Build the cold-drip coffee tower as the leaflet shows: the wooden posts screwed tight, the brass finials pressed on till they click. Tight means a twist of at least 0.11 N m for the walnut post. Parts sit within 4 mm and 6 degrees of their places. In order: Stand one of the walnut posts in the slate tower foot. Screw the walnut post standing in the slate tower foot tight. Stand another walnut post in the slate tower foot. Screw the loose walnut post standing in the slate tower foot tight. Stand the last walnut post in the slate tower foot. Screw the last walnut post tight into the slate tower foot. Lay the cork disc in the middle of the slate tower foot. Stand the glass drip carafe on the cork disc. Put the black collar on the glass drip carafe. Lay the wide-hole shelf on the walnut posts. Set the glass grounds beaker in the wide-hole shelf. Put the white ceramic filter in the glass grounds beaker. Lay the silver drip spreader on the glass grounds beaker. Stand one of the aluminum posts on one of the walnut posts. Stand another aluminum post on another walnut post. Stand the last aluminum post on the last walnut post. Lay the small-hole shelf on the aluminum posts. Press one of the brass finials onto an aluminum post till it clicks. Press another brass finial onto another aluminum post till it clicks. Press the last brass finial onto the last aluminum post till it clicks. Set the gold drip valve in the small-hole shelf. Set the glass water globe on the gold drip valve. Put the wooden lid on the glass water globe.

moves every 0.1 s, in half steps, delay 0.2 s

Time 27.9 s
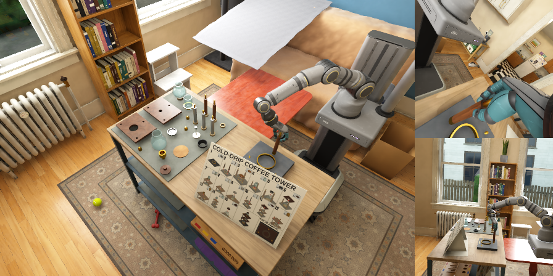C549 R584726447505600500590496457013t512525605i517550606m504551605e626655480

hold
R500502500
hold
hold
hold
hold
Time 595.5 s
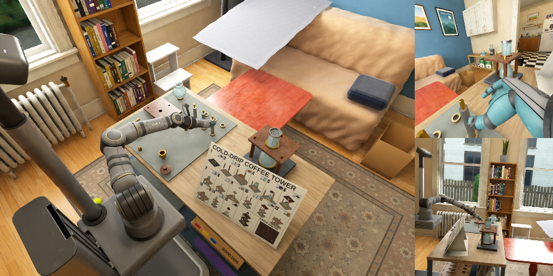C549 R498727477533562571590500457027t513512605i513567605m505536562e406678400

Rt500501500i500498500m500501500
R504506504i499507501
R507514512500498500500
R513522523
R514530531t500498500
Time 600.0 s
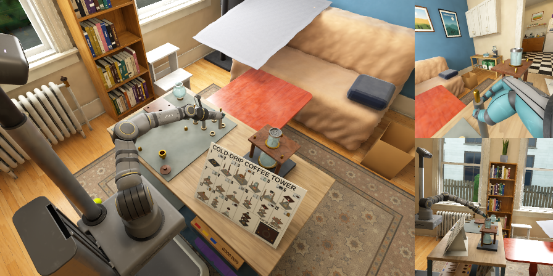C549 R516713480531562572592500460007t513525604i513552605m505537553e423666403

R605420447500498500500
R607424445
R609426443
R609432441500498500500
R611436440502496500500
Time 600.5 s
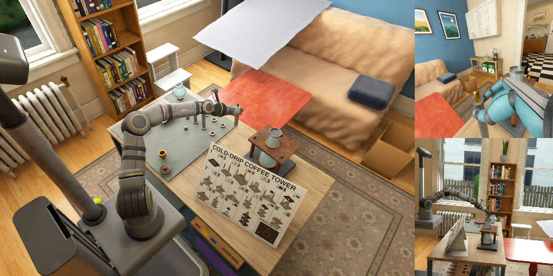C549 R537697470530562572592500461007t513525604i513552605m505537553e438652399

R613440438
R615442438502496498500
R615444436
R617454436500496500500
R619470436500496500500
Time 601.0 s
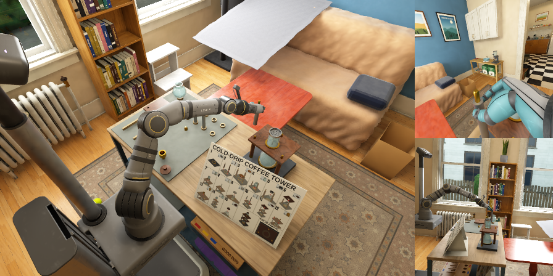C549 R559685459529562573593500463007t513525604i513552605m505537553e457645390

R615494440500494500500
R603522449
R576542462502494500500
R547550476
R523542489
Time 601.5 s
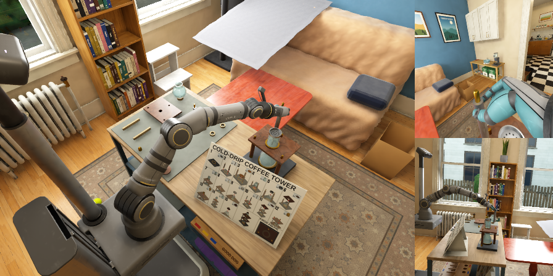C549 R581682447527563573594500466007t513525604i513552605m505537553e476650382

hold
hold
hold
hold
hold
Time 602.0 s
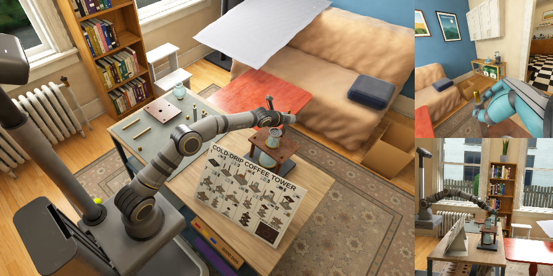C549 R585688445526562574595500467007t513525604i513552605m505537553e479653381

hold
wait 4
R498502498
hold
hold
hold
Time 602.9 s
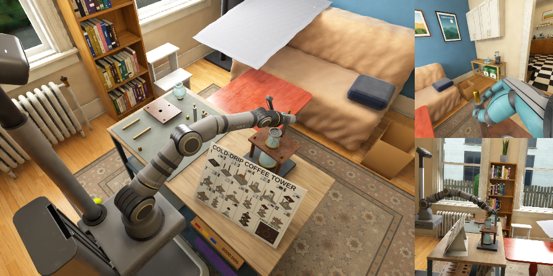C549 R585688445526562574594500467007t513525604i513552605m505537553e479652381

hold
R498504500
R498508502
R498510502
R498512500
R500510500
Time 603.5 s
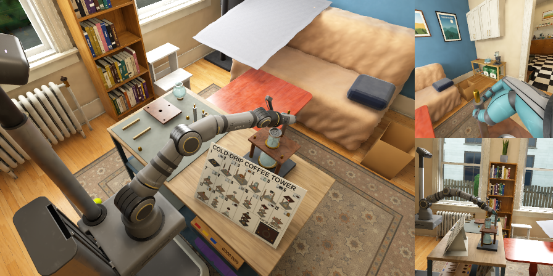C549 R585689446526562574594500467007t513525604i513552605m505537553e479652381

R500510500
R500510500
R500512498
R500516498
R500502500
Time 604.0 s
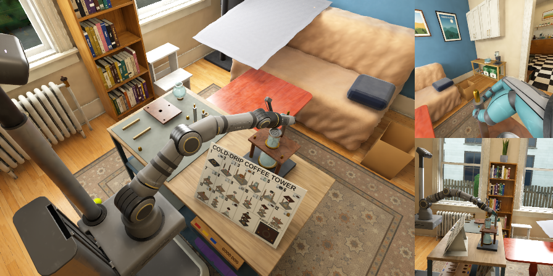C549 R585690446526562574594500467007t513525604i513552605m505537553e479653381

hold
hold
hold
R500502498
hold
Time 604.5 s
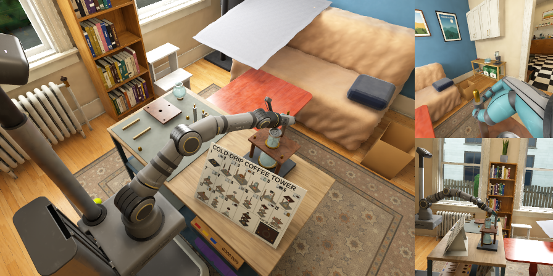C549 R584690446526562574594500467007t513525604i513552605m505537553e479653381

hold
R502498498
R500494500
hold
R500494500
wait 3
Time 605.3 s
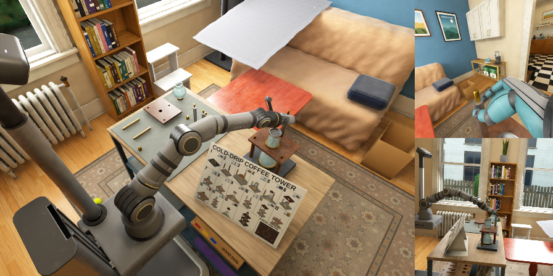C549 R585689446526562574594500467007t513525604i513552605m505537553e479653381

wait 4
R500502498
R502504498
R502506498
R502508498
R502508498
R500510498
